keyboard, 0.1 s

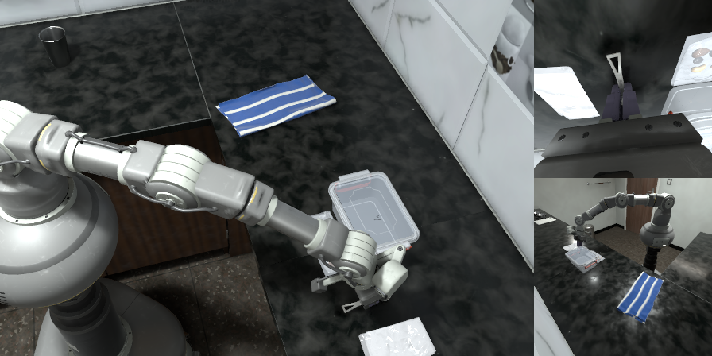R 234 1065 550, 29 95 10, -34 0 94, 8. Camera 1082, 1 77 64, 100 -1 0

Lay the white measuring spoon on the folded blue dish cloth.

> r10 x2
